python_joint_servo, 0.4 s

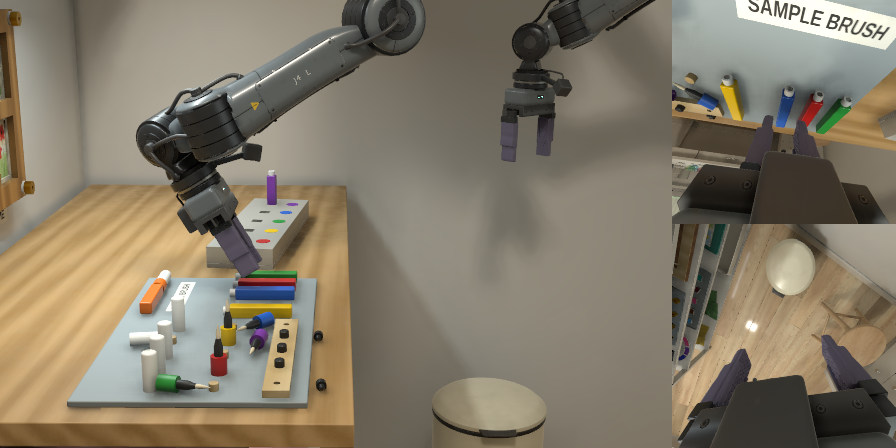R joints -58 12 -3 122 -8 -64 29, 80 -250 139, 0 0 -100, -17 -99 0, 94. L joints -4 -1 61 70 -51 -101 30, 140 437 63, -39 -33 -86, 64 -77 0, 29. Torso joints 696. Base. Camera -761 1309 437, 63 -74 -25, -76 -65 0
right.servo_j([-1.007, 0.210, -0.060, 2.137, -0.143, -1.109, 0.509])
right.gripper.move(0.094)
left.servo_j([-0.063, -0.010, 1.073, 1.227, -0.891, -1.754, 0.531])
left.gripper.move(0.029)
torso.move(0.696)
base.move(0.000, 0.000, 0.000)

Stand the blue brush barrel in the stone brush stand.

left.servo_j([-0.070, -0.003, 1.059, 1.217, -0.886, -1.737, 0.537])
